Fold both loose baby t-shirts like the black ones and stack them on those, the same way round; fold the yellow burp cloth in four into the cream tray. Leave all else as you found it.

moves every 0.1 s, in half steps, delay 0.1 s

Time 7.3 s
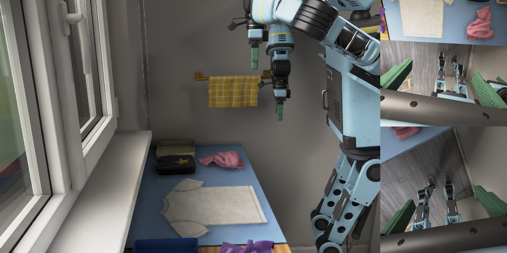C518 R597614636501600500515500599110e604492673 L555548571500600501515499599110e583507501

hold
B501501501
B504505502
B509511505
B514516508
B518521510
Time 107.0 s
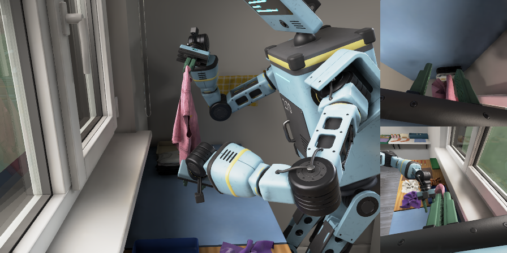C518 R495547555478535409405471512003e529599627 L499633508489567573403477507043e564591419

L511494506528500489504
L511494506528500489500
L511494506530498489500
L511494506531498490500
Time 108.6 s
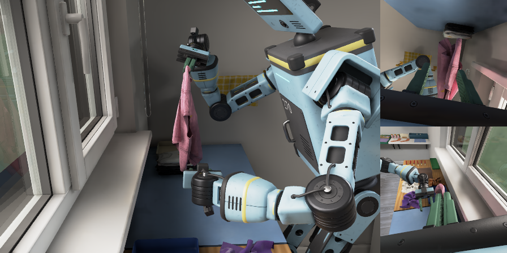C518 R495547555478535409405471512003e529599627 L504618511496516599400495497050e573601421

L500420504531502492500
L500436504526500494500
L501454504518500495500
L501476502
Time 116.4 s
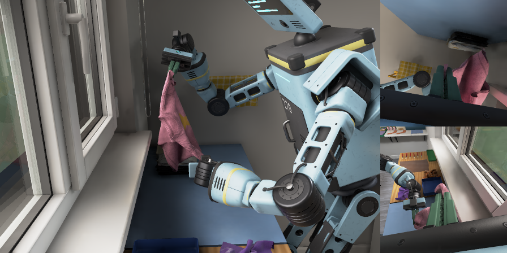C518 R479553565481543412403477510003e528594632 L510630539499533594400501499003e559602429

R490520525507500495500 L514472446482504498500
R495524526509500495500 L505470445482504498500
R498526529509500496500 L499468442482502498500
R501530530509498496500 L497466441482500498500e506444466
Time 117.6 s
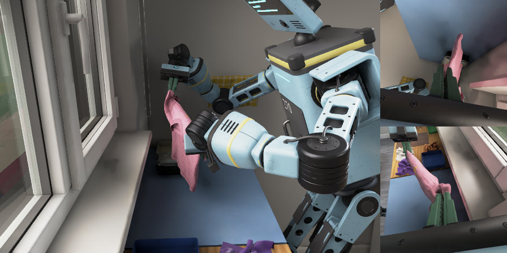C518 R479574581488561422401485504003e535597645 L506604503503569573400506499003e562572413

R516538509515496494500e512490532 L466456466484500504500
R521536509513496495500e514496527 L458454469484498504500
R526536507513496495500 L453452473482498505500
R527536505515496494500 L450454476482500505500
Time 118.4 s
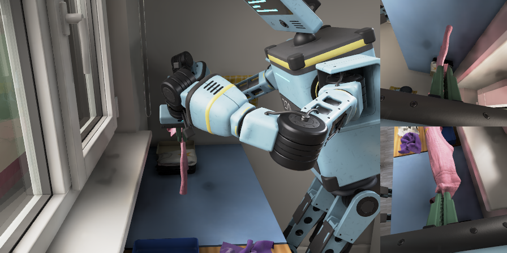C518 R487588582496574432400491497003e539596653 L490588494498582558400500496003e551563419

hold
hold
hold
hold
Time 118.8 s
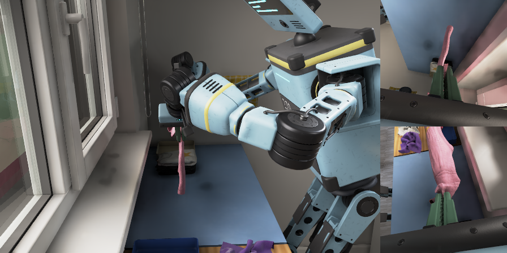C518 R488588582496574432400491496003e539596653 L490588494498582557400500497003e551563419

hold
hold
hold
hold
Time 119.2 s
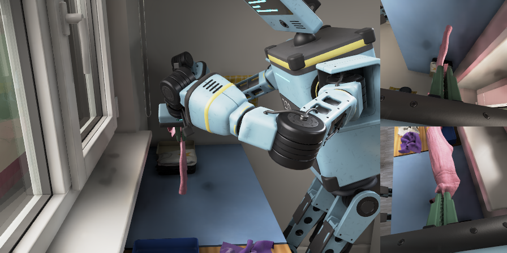C518 R487588582496574432400491497003e539596653 L490588494498582557400500497003e551563419

hold
R501500502
hold
hold
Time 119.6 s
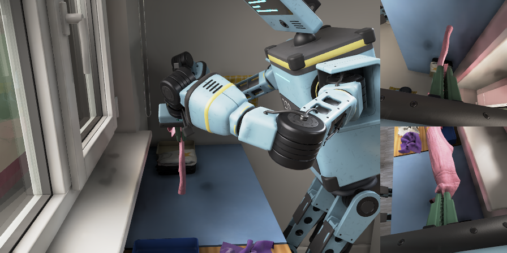C518 R488588582496574432400491497003e539596653 L490588494498582557400500497003e551563419

hold
hold
hold
hold
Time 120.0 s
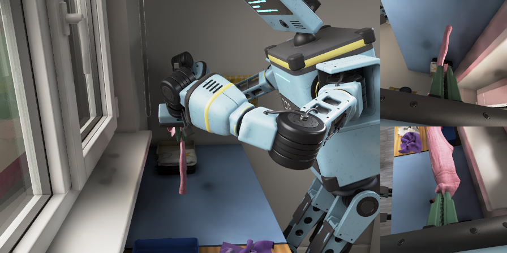C518 R488588582496574432400491497003e539596653 L490588494498582557400500497003e551563419

hold
hold
hold
hold
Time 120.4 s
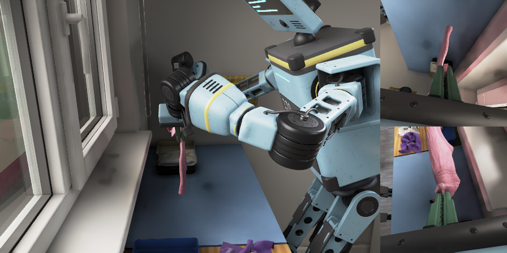C518 R488588582496574432400491497003e539596653 L490588494498582557400500497003e551563419

hold
hold
hold
hold
R501500502503500501500e498506490
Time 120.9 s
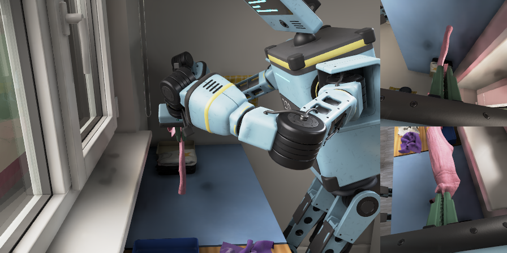C518 R488588582496574432400491497003e539596653 L490588494498582557400500497003e551563419

Re494520472
R500500500e493528458
Re492530452
Re493524453
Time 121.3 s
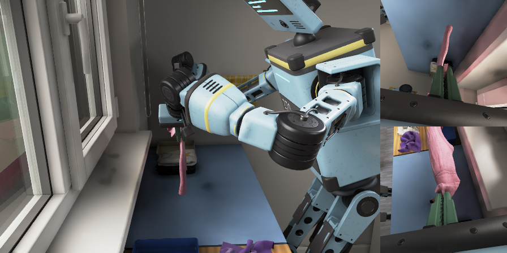C518 R488588582495574433401490497003e538602645 L490588494498582557400500497003e551563419

hold
hold
hold
hold
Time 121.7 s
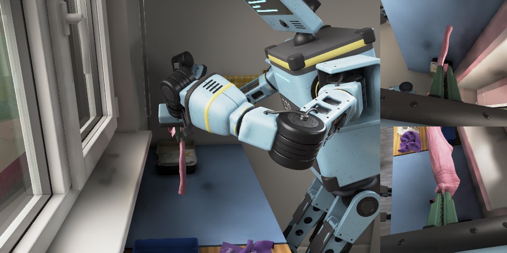C518 R488588582495574433401491497003e538604641 L490588494498582557400500497003e551563419

hold
hold
hold
R480500499502500506500e494490507 L481500496498500507500
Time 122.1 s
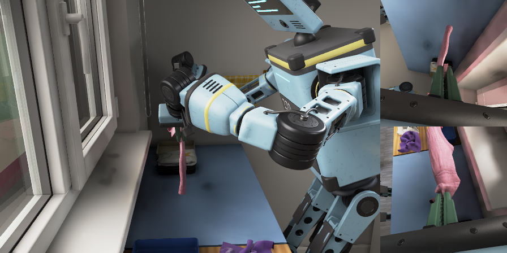C518 R488588582495574433401491497003e538603642 L490588494498582557400500497003e551563419

R459504494505502513500e491476516 L459502494498500516500
R443510492509504522500e493470526 L443510492497500525500
R436516490511504530500e494476519 L437516492494498530500
R443524492512504532500 L443524492493498533500
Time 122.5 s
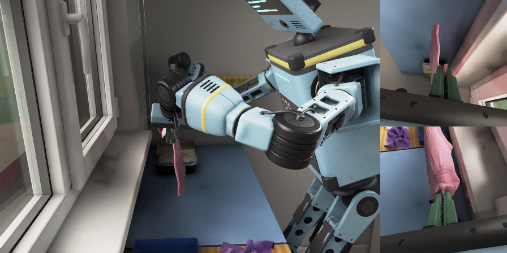C518 R477590580483576437403476497003e536598645 L479590492485582555401484497003e549564420

R454526492513504534500 L455526494492498535500
R468532495513506534500 L470532494492498535500
R484536498512506532500 L483536496493498533500
R502544499511504524500 L502544499494498524500
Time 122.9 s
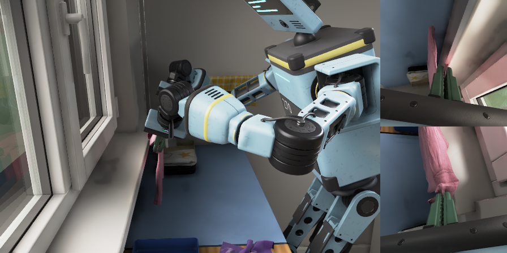C518 R469597579463575445411454498003e539602646 L472597491464579549408460497003e552567419

R513550501509504514500 L515550501493498515500
R524554502509506507500 L526554501492496507500
R530556501510506503500 L532554501494496502500
R537554501508504499500 L537552501496498500500
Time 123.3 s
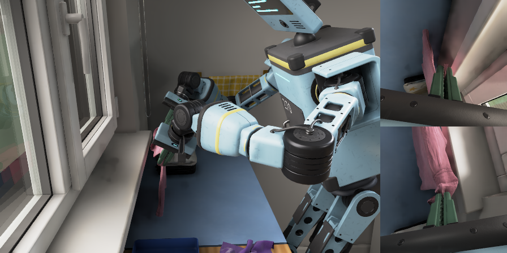C518 R474609579455576452415448497003e547608649 L477608491457579544412453497003e557571416

R539550502506504498500 L539552500495498498500
R539548502506504498500 L541550501497498497500e521504488
R541548501506502498500 L543548501497498497500
R544548503506502498500 L543546501497498497500
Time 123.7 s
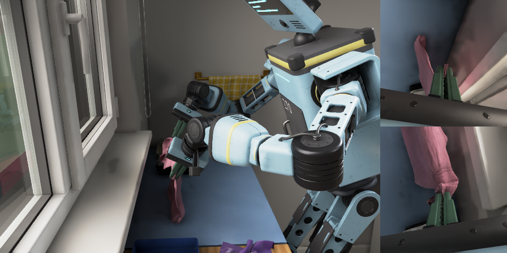C518 R483619579455578456414449497003e554613652 L486619491458581541411455497003e562573413

R544548503505502496500 L545548500497498497500
R543546501505502496500 L542546499497500497500
R543548501505502496500 L543546501496500495500
R544548503505502496500 L545546500498498494500
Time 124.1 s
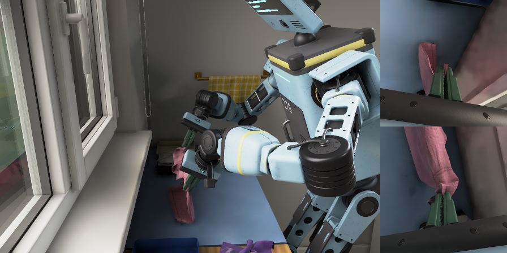C518 R493630579457581460412452497003e563617655 L496630492460583538409458498003e566575412

R544546503505502496500e540518504 L545546500498498494500
R546544502505502496500 L545546500496498495500
R548544501504504494500 L545544500
R548544501505504496500 L545542500497498497500
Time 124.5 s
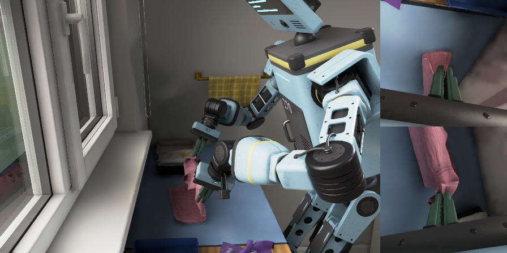C518 R503640580459583463411455497003e571620656 L506640492462585536408460497003e570578411

R546542502505502496500 L548540501496498495500
R548540503505502496500 L549540500496498495500
R550540502507502497500 L552540502496500495500
R552538502507502497500 L552538502497500497500
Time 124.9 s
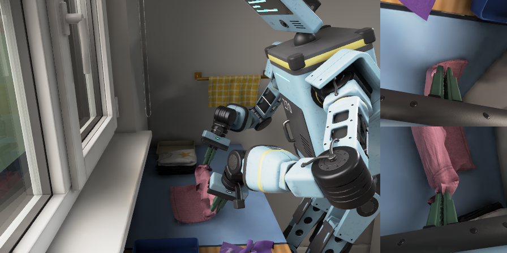C518 R514649580461586467410457497003e580622658 L516649492465588533407464497003e574581410

R552536502506504498500 L552536502497498497500
R554534501506504498500 L554532501495498498500e512508498
R555532503507502497500 L554530501493498498500
R555528503508502499500 L554528501493498498500
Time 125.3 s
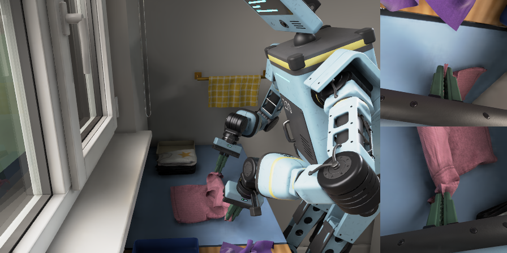C518 R526657580462588472409459497003e588623659 L528657493466589529406465498003e577584410

R555526503509504501500 L554526501495498498500
R546520502508504499500 L545520500496498500500
R532514501506502500500 L532514499496498500500
R517508500 L517506500
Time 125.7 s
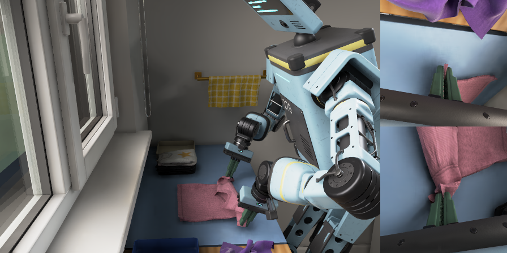C518 R535661581461589478409459497003e595624659 L538661493466591525406466498003e580587410

hold
L500500500
hold
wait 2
R501500502500502500510 L502502499499500503510
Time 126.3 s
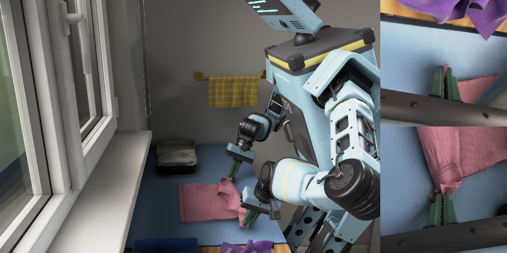C518 R536662581461589478409459497003e596624659 L539661493466591525406466498003e580587410

R501500502500502500521 L504502499500498504521
R501498504501500497500 L511500500501498504500
R500494506502500495500 L518496502501500504500e522504496
R497490510504502494500 L520492501501500502503e540516498
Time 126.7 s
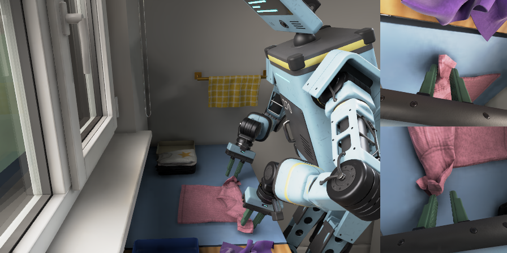C518 R536661582462590479408461497024e595624659 L541661493464590525407463497024e583588410

R494482513505506492500 L519482499499500496500e531508497
R490472519506510489503 L513468501498500490500e505494496
R482470520506516489500 L498458511500500483500
R474474516507518491500 L484456521500500478503
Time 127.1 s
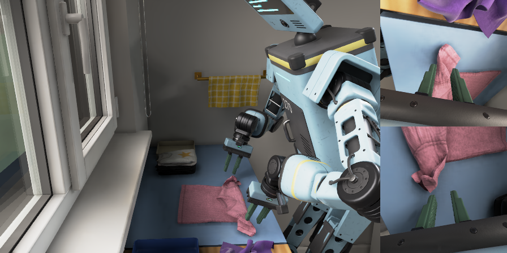C518 R534656585468593486405468503027e590625657 L543655494470592525405470497027e585588410

R474480510506518493500 L480462527502500476500
R479486508505516496500 L481476529502500476500
R483488506504512499500 L479488529500500478500
R484490504502510499500 L479494529501500480500
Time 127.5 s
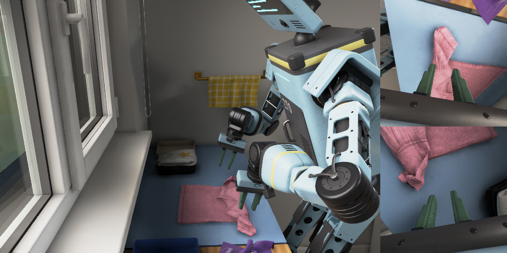C518 R529652587470595493405471513027e585627652 L539649500486596526401487496030e574592415

R484492504502508499500 L477496530503500480500
R486492503502508499500 L476498533503500480500
R486490503501508502500 L474498533503500480500
R486492503501508502500 L473498536501500480503
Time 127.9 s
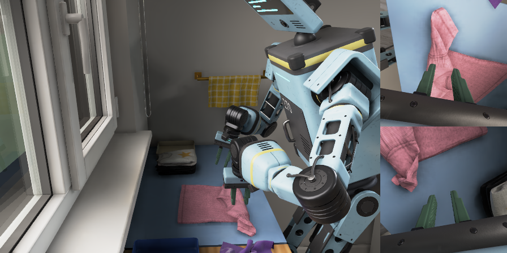C518 R526650588469595496406470519027e582627650 L533648507502596528400503496030e564596422

R489494504502506499500 L471498537501500480500
R489494504502506499500 L470500539503500480500
R488494502500508500500 L468500540503500480500
R490494502500508500500 L469498542501500480500
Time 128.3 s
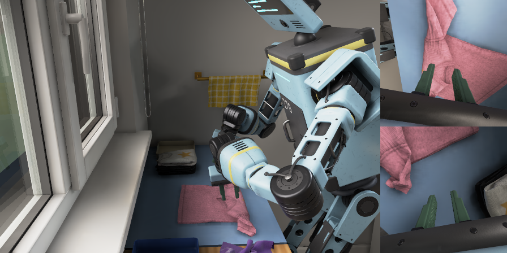C518 R523649589469595498407470524027e580628648 L527648516517594530402519496033e554599432

R492496501502508499500 L467498543501500480500
R494496500502508499500 L468500544503500480500
R494498500502508499500 L465500548504500481500
R494498500501508502500 L465498548502500482500
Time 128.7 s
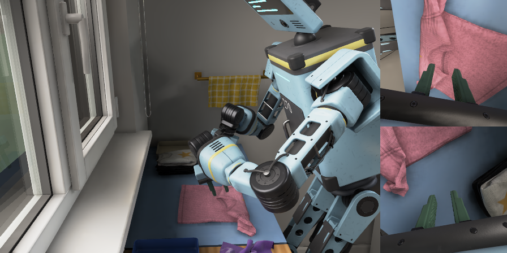C518 R522648589470595501409471529027e578629646 L519648526531590531406534497033e545601445

R498498501501506502500 L471498541501500485500
R500500500500504500500 L477500530500500489500
R500500500 L487500516
hold
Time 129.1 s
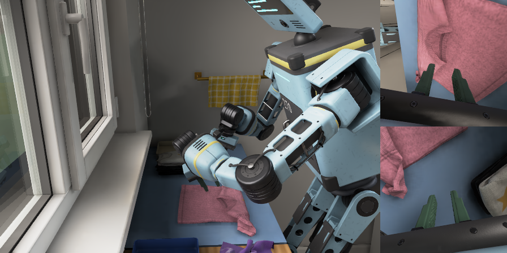C518 R521648589469595502410470532027e578629645 L514648532539586532409542497033e539602454

L500500500500500500500
hold
L500500500500500500503
L492502501498500505500
L479504502495502510505
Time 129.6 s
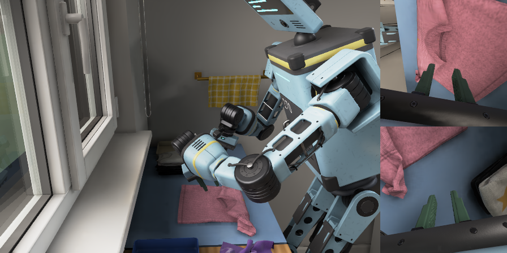C518 R521648589469595502410470532027e578629645 L513648533538587531409541497036e539601454

L467508504492506518500
L459512505488508524503
L458518507486508525500
L460524507486508525500
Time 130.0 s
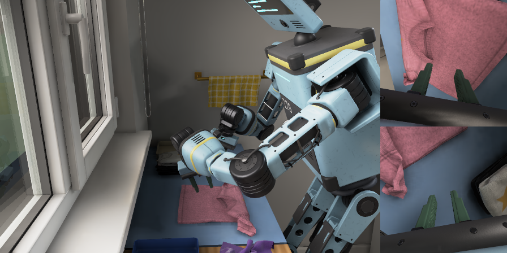C518 R521648589469595502410470532027e578629645 L505651534525594522403526499041e535599459

L462530506487510527500
L463532503487510527500
L467538504490506523500
L471544502492504518503
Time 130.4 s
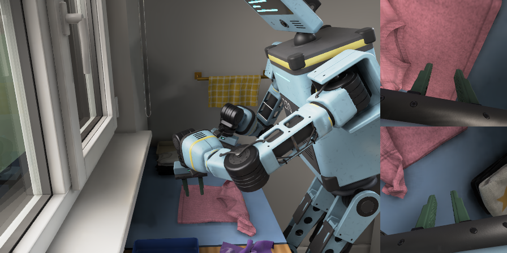C518 R521648589469595502410470532027e578629645 L497658534508599511400507504041e533598464

L479542502494502513500
L485534501495502510500
L492520501
L498506501499500503500
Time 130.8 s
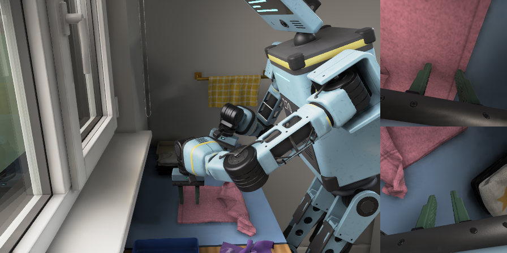C518 R521648589469595502410470532027e578629645 L494665535501600507400500506044e534600467

hold
L500500500
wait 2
L500502500500500500497
L500504500
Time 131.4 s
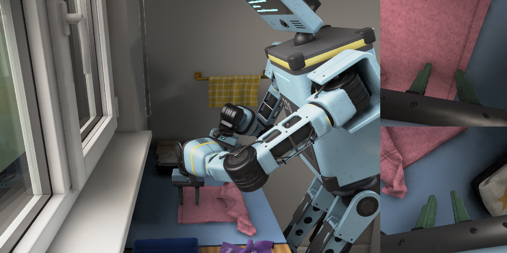C518 R521648589469595502410470532027e578629645 L494666535500600507400500505042e534600467

L500504500
L500504500
hold
L496504501
L492504501500498500503
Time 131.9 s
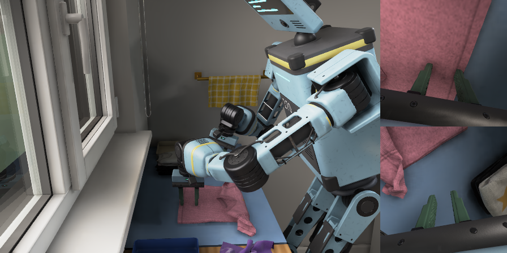C518 R521648589469595502410470532027e578629645 L494666535500600507400500505041e534600467

L485502501
L482502503500498500500
L480502503500496500497
L480502503500496500500
